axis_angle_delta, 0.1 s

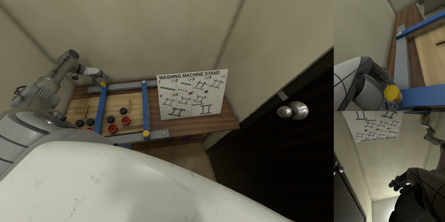R 80 -290 192, 44 -35 82, 51 85 9, 104, tips 9 -10 133, 25 112 135, 7 113 135, -11 113 131. L 522 711 84, 2 -1 -100, -83 55 -2, 27, tips 15 -30 134, 26 -74 135, 7 -73 135, -11 -47 60. Base. Camera 115 28 719, 49 20 -85, 38 -93 0

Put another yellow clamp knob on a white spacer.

right position: -0.1 0.0 0.0; rotation: 0.47 -0.86 -0.21 0.1; thumb: 0.0 0.0 0.0; index: 0.0 0.0 0.0; middle: 0.0 0.0 0.0; ring: 0.0 0.0 0.0
left position: 0.0 0.0 -0.1; rotation: 0.02 0.07 -1.00 9.5; gripper: 1.2; thumb: -0.1 -2.9 -1.0; index: -0.3 1.8 -0.5; middle: -0.1 1.4 -0.6; ring: 0.0 0.1 0.0
base: 0.0 0.0 0.0
